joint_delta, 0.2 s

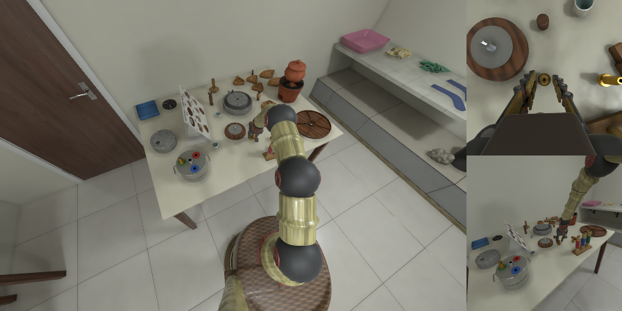R joints 4 54 28 61 2 14 -2, 830 -59 836, 39 -2 -92, -7 -100 0, 38. Torso joints 348. Camera 51 183 1826, 53 -6 -85, -11 -99 0

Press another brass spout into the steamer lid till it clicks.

R500500499500498501502462
